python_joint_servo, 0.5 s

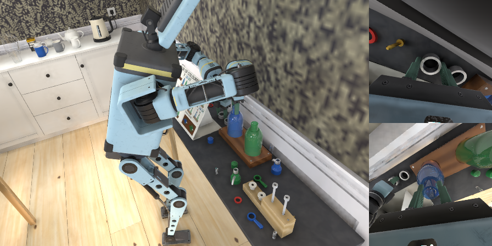R joints 124 8 -114 97 100 -67 83, 432 12 184, 0 0 -100, 4 -100 0, 33. L joints 87 46 -100 109 -117 70 -79, 406 213 15, 1 0 -100, 53 -85 0, 47. Torso joints 450. Base. Camera 141 -1027 941, 2 80 -61, 99 -11 -11
right.servo_j([2.159, 0.135, -1.985, 1.698, 1.751, -1.168, 1.442])
right.gripper.move(0.033)
left.servo_j([1.517, 0.800, -1.745, 1.901, -2.039, 1.230, -1.374])
left.gripper.move(0.047)
torso.move(0.450)
base.move(0.000, 0.000, 0.000)

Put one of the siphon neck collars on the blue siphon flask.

right.servo_j([2.160, 0.135, -1.988, 1.705, 1.740, -1.162, 1.452])
right.gripper.move(0.046)
left.gripper.move(0.035)
